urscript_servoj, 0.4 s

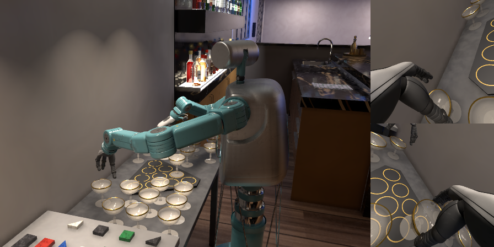R joints 53 34 -53 123 33 -88 44, 478 -105 174, 0 -1 -100, 94 35 0, 80, tips 15 0 125, 21 95 126, 4 94 125. L joints 86 51 -88 83 81 -44 3, 610 268 150, -1 0 -100, -86 50 1, 96, tips 15 9 124, 21 -103 125, 4 -103 125. Torso joints 268. Base. Camera -66 1378 783, 26 -91 -31, -96 -28 1
servoj([0.9303, 0.5962, -0.9289, 2.1405, 0.5801, -1.5352, 0.7674]) # right
rq_move(43) # right
set_thumb([0.015, 0.000, 0.125]) # right
set_index([0.021, 0.095, 0.126]) # right
set_middle([0.004, 0.094, 0.125]) # right
servoj([1.4925, 0.8884, -1.5429, 1.4488, 1.4082, -0.7597, 0.0573]) # left
rq_move(0) # left
set_thumb([0.015, 0.009, 0.124]) # left
set_index([0.021, -0.103, 0.125]) # left
set_middle([0.004, -0.103, 0.125]) # left
set_torso([0.268])
set_base([0.000, 0.000, 0.0000])

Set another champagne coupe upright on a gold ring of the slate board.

servoj([0.8611, 0.5828, -0.9775, 2.1037, 0.5042, -1.4510, 0.7549]) # right
rq_move(82) # right
set_thumb([0.014, 0.014, 0.126]) # right
set_index([0.021, 0.086, 0.127]) # right
set_middle([0.004, 0.089, 0.125]) # right
servoj([1.4621, 0.8589, -1.5099, 1.2945, 1.5143, -0.7505, -0.1257]) # left
set_thumb([0.015, 0.008, 0.125]) # left
set_index([0.021, -0.102, 0.125]) # left
